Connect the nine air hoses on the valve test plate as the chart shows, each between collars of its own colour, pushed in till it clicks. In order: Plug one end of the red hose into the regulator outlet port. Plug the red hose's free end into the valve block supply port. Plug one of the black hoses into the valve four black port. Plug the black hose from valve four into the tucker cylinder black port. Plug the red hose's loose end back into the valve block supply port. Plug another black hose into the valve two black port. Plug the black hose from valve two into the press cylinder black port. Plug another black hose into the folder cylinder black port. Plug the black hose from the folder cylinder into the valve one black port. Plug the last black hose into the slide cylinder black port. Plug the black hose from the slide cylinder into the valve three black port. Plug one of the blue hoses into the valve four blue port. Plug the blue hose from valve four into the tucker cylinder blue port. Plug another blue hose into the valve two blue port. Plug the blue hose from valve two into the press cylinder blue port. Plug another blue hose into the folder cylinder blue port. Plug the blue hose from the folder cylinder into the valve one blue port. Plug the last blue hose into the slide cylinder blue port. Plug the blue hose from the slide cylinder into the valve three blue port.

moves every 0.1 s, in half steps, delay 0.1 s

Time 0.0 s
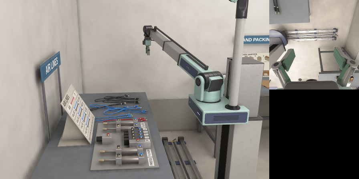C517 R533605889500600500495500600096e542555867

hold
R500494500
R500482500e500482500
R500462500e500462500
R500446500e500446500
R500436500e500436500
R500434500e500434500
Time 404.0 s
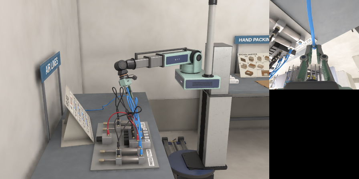C517 R494650711523596485553500585011e502595733

R533500479519472535500
R530502476517472535500
R529504475517472535500
R529506472514474535500
R529508469512474536500
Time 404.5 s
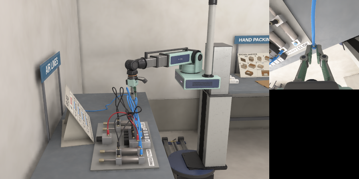C517 R500650707501600499537500593011e521594722

R526508467511472538500
R524508465511472538500
R523508464508472538500
R522510463507472537500
R522514463504472537500
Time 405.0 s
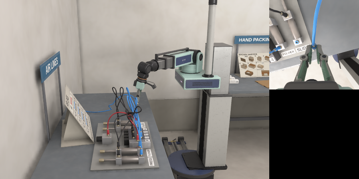C517 R506652699473596505517500599011e539598715

R519516463503472538500
R517518461503474538500
R514520461500474538500
R510526460500472538500
R504532460497472538500
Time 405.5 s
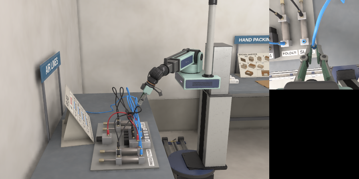C517 R510656691447585499497500600011e555607713

R492544459495474534500
R478552462495478528500
R469554471496486519500
R467546483499492510500
R477530492
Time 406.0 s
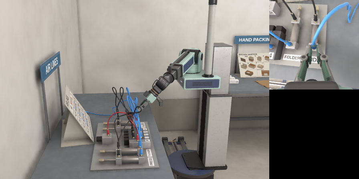C517 R506667683431571486481500598011e558621712

hold
hold
hold
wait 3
R503504500499500501500
R504506498500500503500
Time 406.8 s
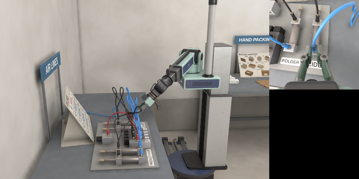C517 R504668683431571486480500598011e556623712

R504508498
R501508499
R500508500
R500512500
R500512500
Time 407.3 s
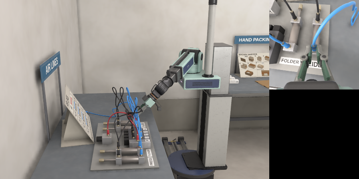C517 R505670683430570486480500598011e557624711

R500514500
hold
hold
hold
R500512500
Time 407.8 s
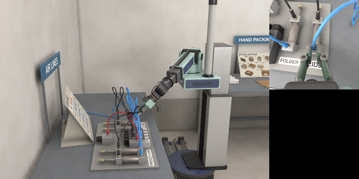C517 R505672683430570486480500598011e557626711

R500520500
R500526500
R500524500
R499526501
R499522501
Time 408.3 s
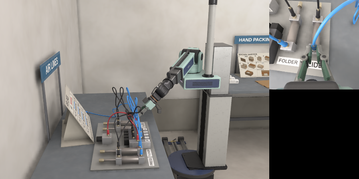C517 R505674683429569486480500598011e558628711

R499520501
hold
R500508500
R500498500
R499496501
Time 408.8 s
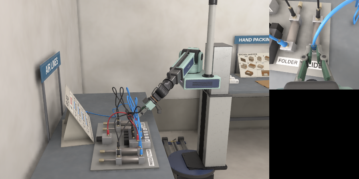C517 R505674683429569486480500598011e558628711

hold
hold
R500498500
R500500500499500501514
hold
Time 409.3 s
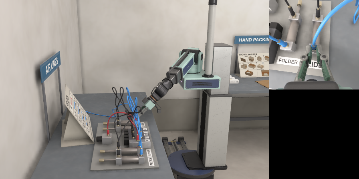C517 R505674683430570486480500598012e557627711

hold
hold
R504498501
R520482508501498499500
R536464517501494496500
R538458533504482490500
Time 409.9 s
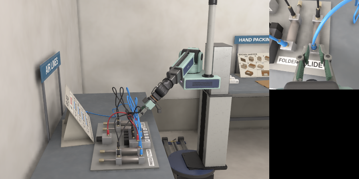C517 R506672683430570485480500598026e559625713

R528466549505470483500
R507482556506462479500
R492492555508458477500
R479498549509456479500
R472500545512456478500
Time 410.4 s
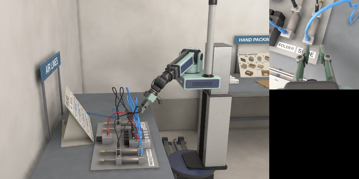C517 R510667694445579474458500591026e554616729

R466502542512458478500
R462506544515458478500
R457506542516458480500
R454506540518458481500
R453506538519458482500
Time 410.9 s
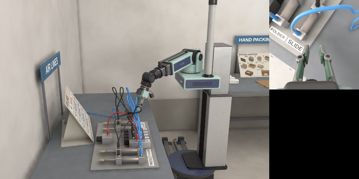C517 R502668703467589469432500573026e537613738

R452506537521458484500
R447506536522458485500
R446504537522458485500
R444506536524458487500
R444506536525458488500
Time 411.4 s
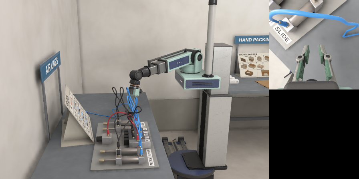C517 R491669711487596477413500549026e517611738

R443506534525460491500
R442506533525460491500
R440504534525460494500
R442504533527460495500
R440504534527460498500
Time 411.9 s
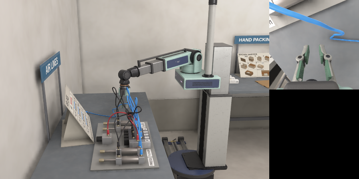C517 R479670718498600492402500520026e499611735

R439504533527460498500
R439506533527458498500
R440504531527458501500
R440504531527458503500
R439504533527460506500
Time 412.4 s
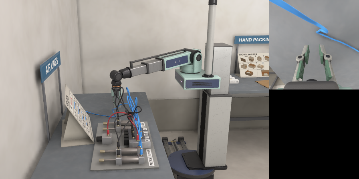C517 R466671725499599512401500489026e487612731

R439506533527460506500
R439506533526460508500
R439504533526460508500
R437504534526460511500
R437506534524458512500
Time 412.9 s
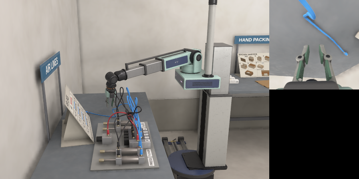C517 R451672733486594530409500457026e480615728

R437508534523458513500
R437508534522458515500
R434508532522460518500
R433506527520460519500
R431508523519460521500
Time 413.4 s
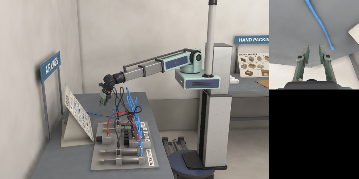C517 R439674739468587537425500434026e478621730

R430508516519458521500
R428510509518458522500
R428510501515462522500
R431514495512466519500
R440522493509474517500
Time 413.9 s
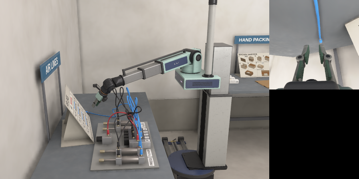C517 R423676742445576535447500415026e476629734

R452526496506482511500
R472522498
R486512500500496503500
hold
R500500500
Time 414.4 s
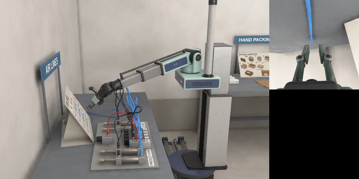C517 R415680741436571531456500410026e473634734

hold
hold
R477514519501498501500
R457526537
R457530537503498503500
R475524521
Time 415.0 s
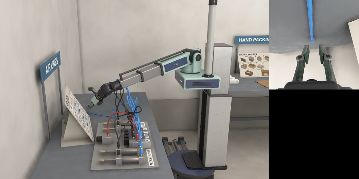C517 R411682744436570531457500410026e469637738

R493520504
R500522500
R500522500
R500518500
hold
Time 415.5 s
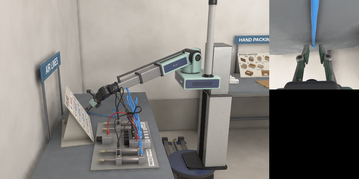C517 R409687746435569531457500410026e468641738

hold
hold
R500500500500500500474
hold
hold
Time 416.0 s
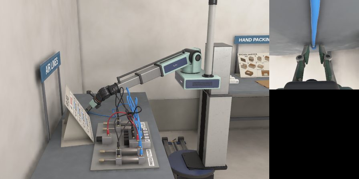C517 R409688746435569531457500410019e468642738

hold
hold
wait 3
R514478508497506497500
R529458516497512494500
R549444527494524492500
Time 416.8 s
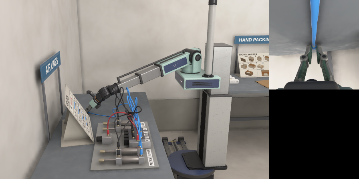C517 R411685747437570532455500411011e469639739

R560446532493532487500
R565454533491538486500
R565460533490540485500
R565468531488540486500
R564472528488540486500
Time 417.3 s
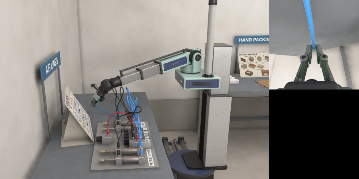C517 R424675754453578541433499425011e473626741

R567476522487540488500
R568476518487540488500
R570478511486540489500
R570480508486538489500
R571480504484538491500
